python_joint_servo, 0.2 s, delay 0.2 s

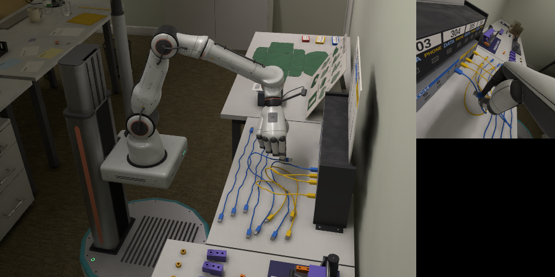R joints -9 14 103 -63 78 97, 630 -49 97, 17 2 -99, 3 -100 -1, 0, tips 21 51 176, 23 80 178, 9 64 89, -14 60 80, -31 60 72. Torso joints 356. Base. Camera 744 -1514 1144, -22 81 -55, 97 24 -3
arm.servo_j([-0.156, 0.240, 1.790, -1.108, 1.367, 1.688])
arm.gripper.move(0.000)
arm.move_thumb(0.021, 0.051, 0.176)
arm.move_index(0.023, 0.080, 0.178)
arm.move_middle(0.009, 0.064, 0.089)
arm.move_ring(-0.014, 0.060, 0.080)
arm.move_little(-0.031, 0.060, 0.072)
torso.move(0.356)
base.move(0.000, 0.000, 0.000)

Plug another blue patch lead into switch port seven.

arm.servo_j([-0.146, 0.287, 1.740, -1.116, 1.376, 1.697])
arm.move_thumb(0.024, 0.071, 0.169)
arm.move_index(0.026, 0.063, 0.171)
arm.move_middle(0.009, 0.064, 0.088)
arm.move_ring(-0.015, 0.060, 0.080)
